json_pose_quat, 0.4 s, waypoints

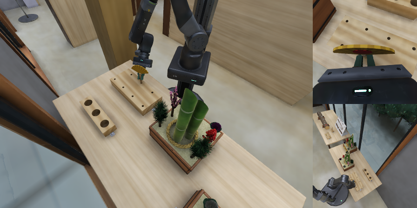R 301 -268 109, 62 3 -79, 4 -100 0, 11. Camera 880 37 736, -55 -19 -82, -33 95 0
{"arm": {"position": [0.301, -0.268, 0.109], "rotation": [0.008, -0.945, -0.017, -0.326], "gripper": 0.011}}

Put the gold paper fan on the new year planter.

{"arm": {"position": [0.311, -0.264, 0.159], "rotation": [0.007, -0.945, -0.017, -0.326], "gripper": 0.000}}
